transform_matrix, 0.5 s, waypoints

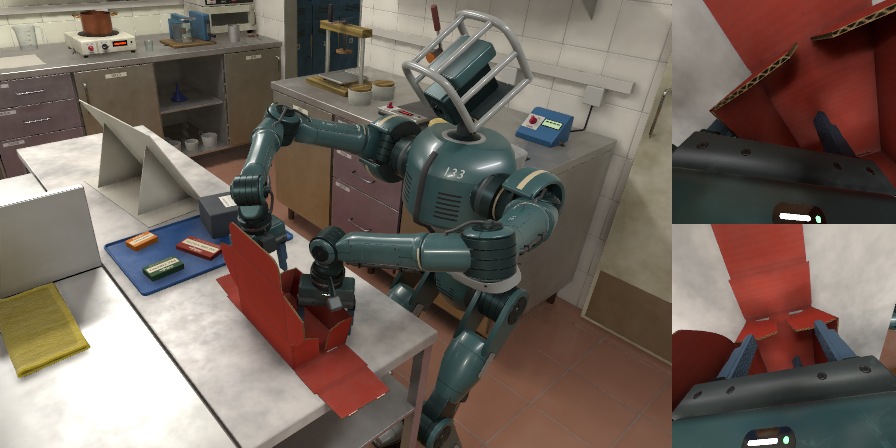R 513 -98 85, -11 4 -99, -99 -2 11, 81. L 461 54 14, 0 -4 -100, 75 -66 2, 89. Base. Camera 978 723 751, -54 -68 -50, -79 61 3
right matrix: 0.016 -0.993 -0.115 0.513 -0.999 -0.021 0.040 -0.098 -0.042 0.114 -0.993 0.085; gripper: 0.081
left matrix: 0.657 0.754 -0.003 0.461 0.754 -0.656 -0.035 0.054 -0.028 0.021 -0.999 0.014; gripper: 0.089
base: 0.000 0.000 0.000

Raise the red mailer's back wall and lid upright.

right matrix: 0.021 -1.000 0.004 0.513 -0.999 -0.020 0.040 -0.101 -0.039 -0.005 -0.999 0.057; gripper: 0.082
left matrix: 0.660 0.749 -0.059 0.462 0.750 -0.661 -0.009 0.055 -0.046 -0.038 -0.998 -0.004; gripper: 0.090
